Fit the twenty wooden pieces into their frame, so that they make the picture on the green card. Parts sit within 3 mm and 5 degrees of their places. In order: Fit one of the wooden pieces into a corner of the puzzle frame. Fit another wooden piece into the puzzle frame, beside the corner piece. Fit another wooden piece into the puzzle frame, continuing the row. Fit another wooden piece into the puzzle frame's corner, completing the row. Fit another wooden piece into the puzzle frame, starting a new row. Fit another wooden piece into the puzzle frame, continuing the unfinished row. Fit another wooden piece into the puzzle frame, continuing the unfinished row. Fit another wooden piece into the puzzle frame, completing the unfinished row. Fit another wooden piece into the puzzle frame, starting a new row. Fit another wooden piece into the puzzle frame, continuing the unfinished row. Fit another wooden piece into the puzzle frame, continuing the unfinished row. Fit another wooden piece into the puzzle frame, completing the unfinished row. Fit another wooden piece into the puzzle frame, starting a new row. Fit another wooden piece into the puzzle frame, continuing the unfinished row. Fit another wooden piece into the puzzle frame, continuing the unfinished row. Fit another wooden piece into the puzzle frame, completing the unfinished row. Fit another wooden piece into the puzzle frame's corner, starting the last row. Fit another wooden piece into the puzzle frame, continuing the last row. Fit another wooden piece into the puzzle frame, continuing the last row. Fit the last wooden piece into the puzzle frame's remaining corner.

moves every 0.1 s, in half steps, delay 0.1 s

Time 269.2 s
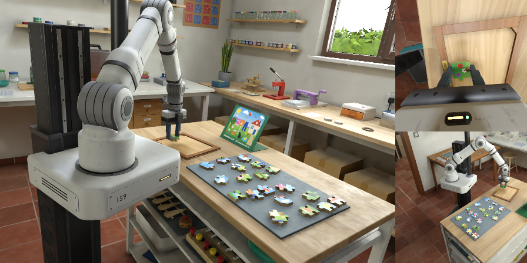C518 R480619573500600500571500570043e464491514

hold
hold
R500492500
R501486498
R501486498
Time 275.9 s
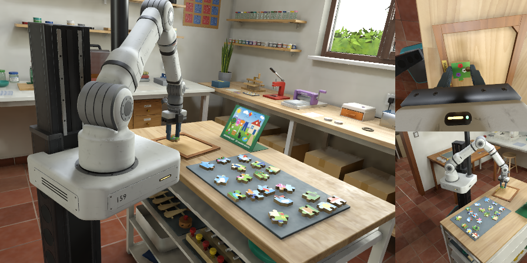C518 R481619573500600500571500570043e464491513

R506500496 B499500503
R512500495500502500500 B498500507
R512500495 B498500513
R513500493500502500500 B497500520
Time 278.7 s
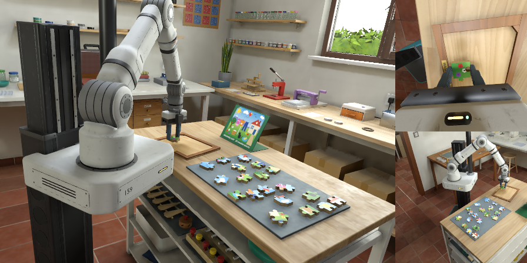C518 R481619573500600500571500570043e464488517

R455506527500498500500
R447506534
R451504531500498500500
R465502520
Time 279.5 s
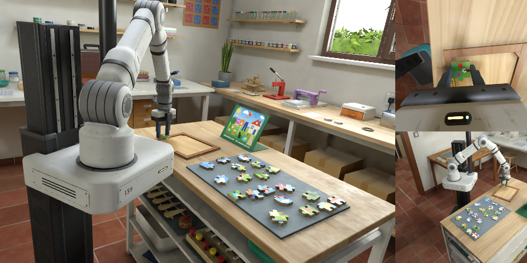C518 R468621581500600500570500571043e456491521

hold
R499504502
R498510504
R498514504
R499512502
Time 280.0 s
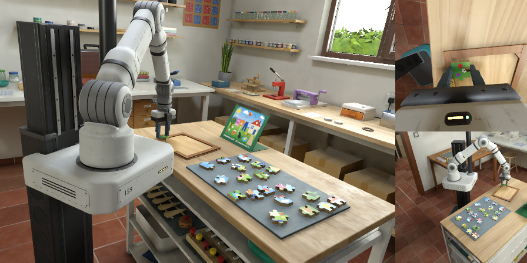C518 R468622582500600500570500571043e456493522

R500508500
R501506498
R501504498
R501504498
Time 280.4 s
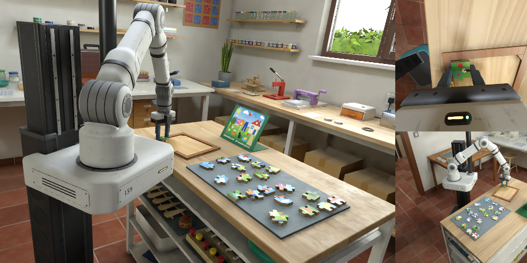C518 R468624582500600500570500571043e456494523

R500504500
R500504500
hold
R500502500
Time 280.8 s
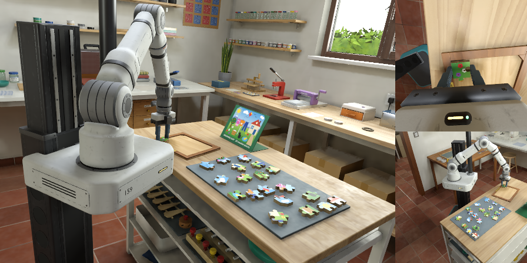C518 R468625582500600500570500571043e456494523

hold
R500500500
hold
hold
R500502500
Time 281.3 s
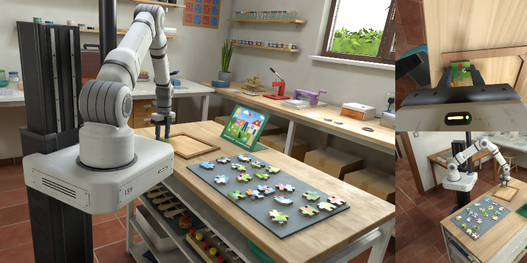C518 R468625582500600500570500571043e456494523

R498504499
hold
R498502499500500500510
R500500500500500500507
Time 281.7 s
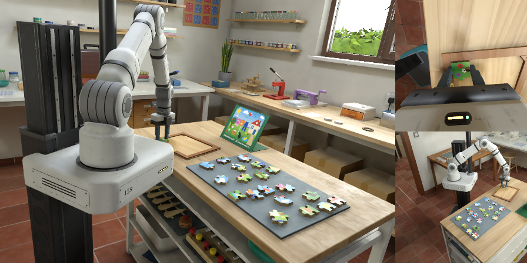C518 R467625582500600500570500571043e456495524

hold
hold
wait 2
R500488500
R503474499
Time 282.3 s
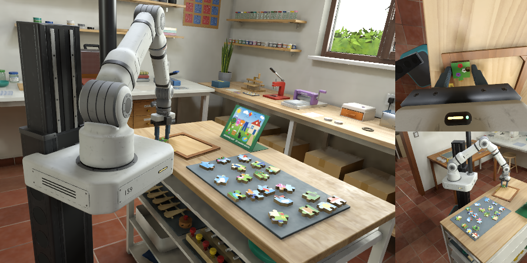C518 R467625582500600500570500571050e456494523

R514458489
R531454478
R560460456500504500500
R586474436500506500500
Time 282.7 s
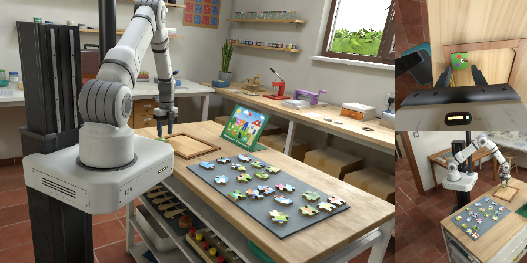C518 R474616577500600500571500571050e459487518

R603486424500508500500
R609494421500508500500
R609500421498510499500
R610500419498510499500
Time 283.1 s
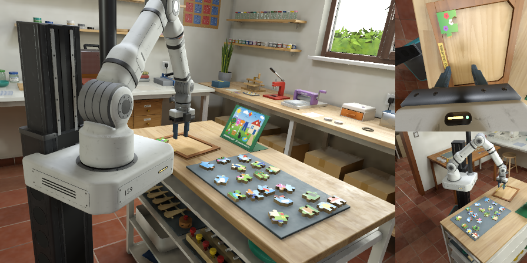C518 R495615561500600500575500566050e472482509

R610500419498512499500
R611500422500512500500
R609500421500512500500
R609500421498512499500
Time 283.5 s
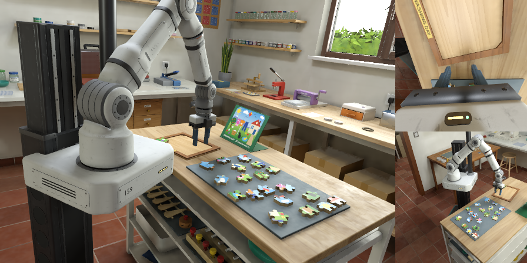C518 R517615544499600500580500560050e485481500

R610500419499512497500
R611500422499512497500
R611500422500512500500
R609500421500510500500
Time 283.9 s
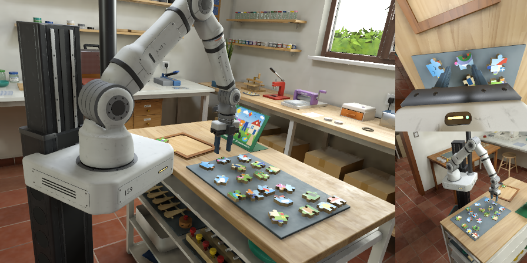C518 R540615527499600500585500553050e497482490

R609500421498510499500
R606500424498508499500
R597504432498506499500
R581510442501506498500
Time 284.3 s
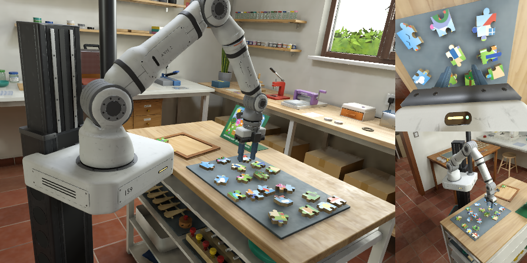C518 R561615511499600500588501548050e508486481

R557516459
R536518473
R518516487498500499500
R507512495
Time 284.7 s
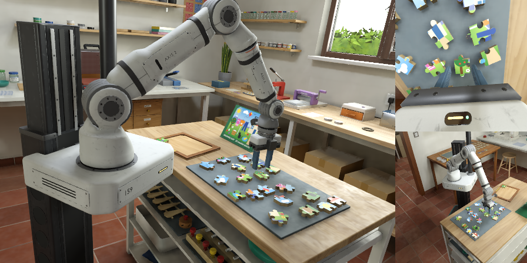C518 R569618504500600501589500546050e513489477

hold
hold
R499500502
hold
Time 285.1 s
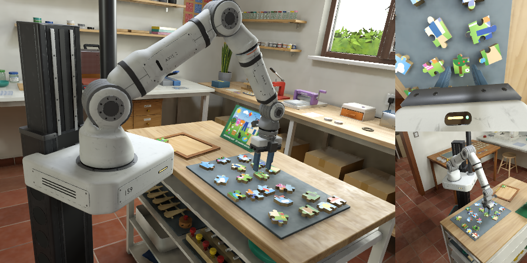C518 R570619504500600500589500546050e514491478

hold
hold
R500510500
R501520503
R501522503
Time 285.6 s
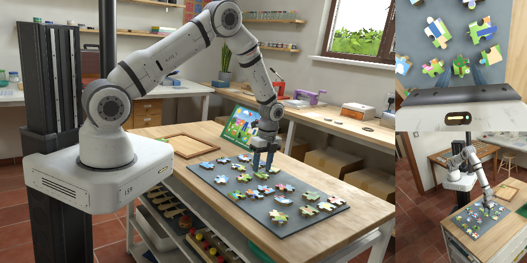C518 R570621504500600500589500546050e515492478

R501518503
R498514499
R498510499
R500504500
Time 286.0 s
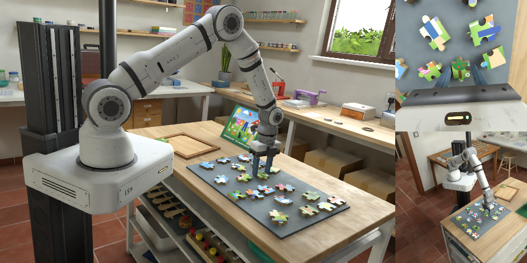C518 R570625505500600500589500546050e516494479

hold
R500500500500502500460
R500500500500502500460
R500500500500500500460
R500500500500500500490
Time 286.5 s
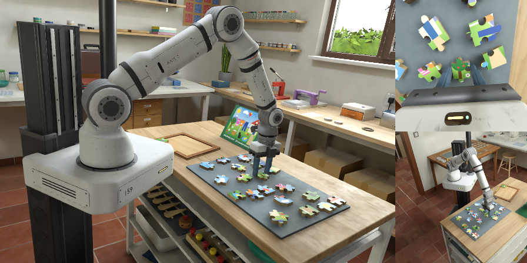C518 R570625505500600500589500546043e517494479

R500500500500500500490
R500500500500500500490
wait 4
R500484500
R497470501
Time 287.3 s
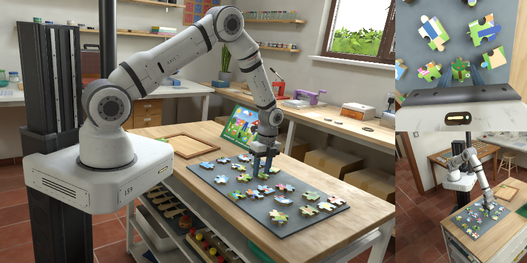C518 R570625505500600500589500546042e517494479

R485458512500506500500
R468460528500512500500
R443466552500522500500
R418478569500530500500
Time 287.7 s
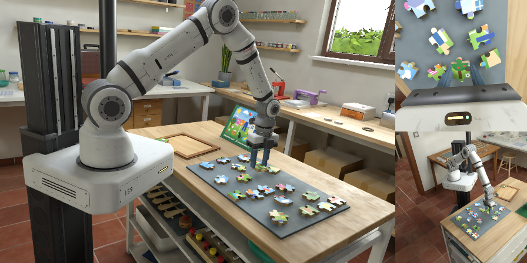C518 R564616510500600500592500538042e510487481

R404490584500536500500
R399496588499536502500
R398500587499536502500
R398500587502536501500
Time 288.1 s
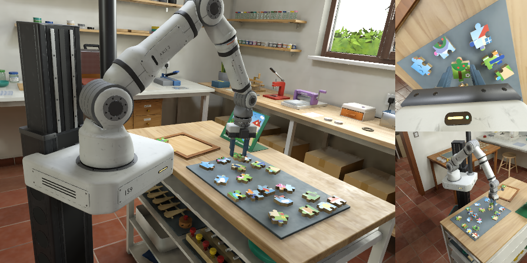C518 R544615528500600499599500514042e499484491

R399500588502536501500
R399500588502536501500
R399500588499538502500
R399500588499538502500
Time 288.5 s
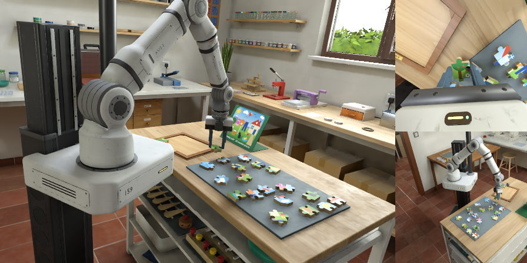C518 R524615547500600500599500487042e487484501

R399500588502536501500
R399500588502536501500
R398498587502538501500
R399500588500540500500
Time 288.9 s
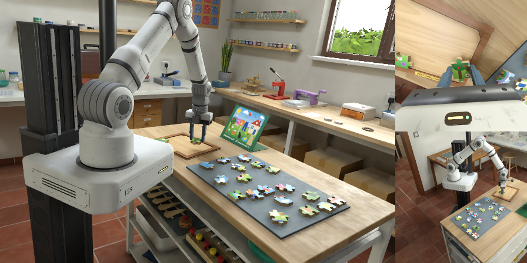C518 R503615565500600500592500462042e476486511

R401500589500540500500
R403502585499538502500
R413506575501534503500
R428512562502530501500
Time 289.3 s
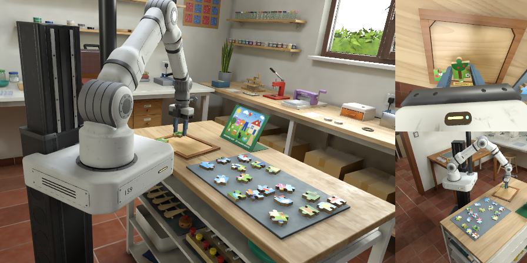C518 R484615583500600499579499439042e465492520

R451518545502522501500
R470522528502514501500
R487520513
R496514504500502500500
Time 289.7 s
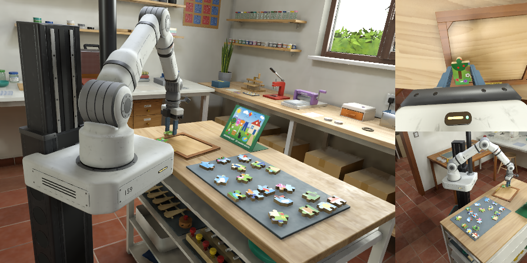C518 R477619590500600500571500430042e461497524

R500506500
hold
R501500498
hold
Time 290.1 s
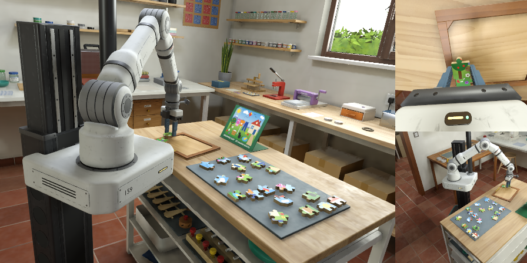C518 R476620590500600500571500430042e461497525

hold
R501504498
R501508498
R501508498
R500506500
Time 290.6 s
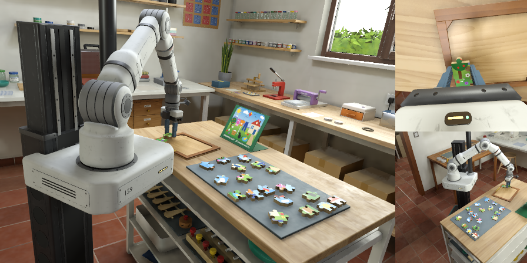C518 R477621590500600500571500430042e461498525

R500504500
R500504500
R500504500
hold
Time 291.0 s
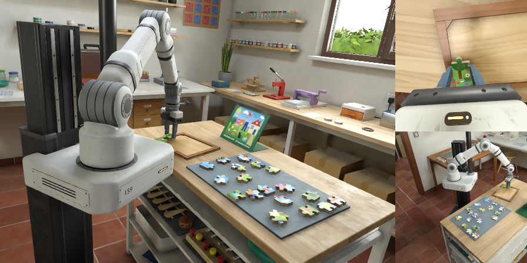C518 R477622590500600500571500430042e461498525

R501502498
R501502498
hold
hold
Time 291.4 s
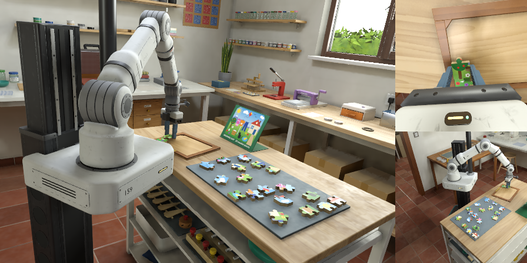C518 R477623590500600500571500430042e461499525

hold
R497500501
hold
R500502500
R500504500
R500506500
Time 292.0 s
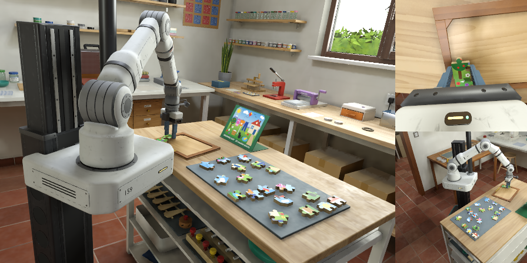C518 R476623590500600500571500430042e461499526

R500508500
R500508500
R500506500
hold
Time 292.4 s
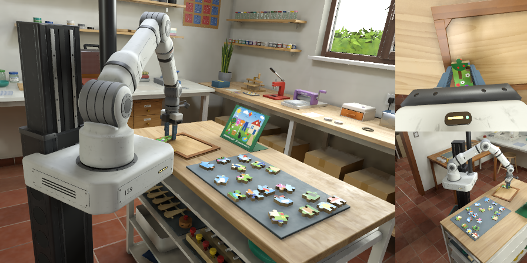C518 R476625590500600500571500430042e461500526

R501502498500500500510
R501502498500500500507
hold
hold
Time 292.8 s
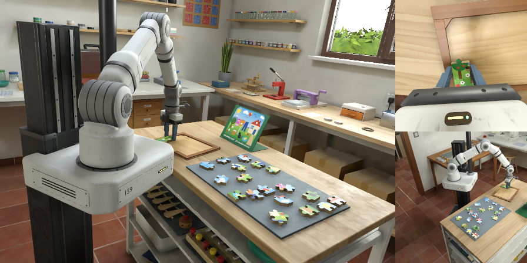C518 R476625590500600500571500430050e461500526

hold
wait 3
R500486500
R501472498500502500513
R512460490500508500500
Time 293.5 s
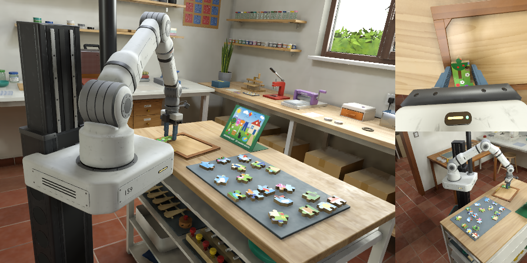C518 R476624590500600500571500430049e461500526

R526456475500518500500
R552462450500536500500
R574472430500554500500
R590486415500566500500
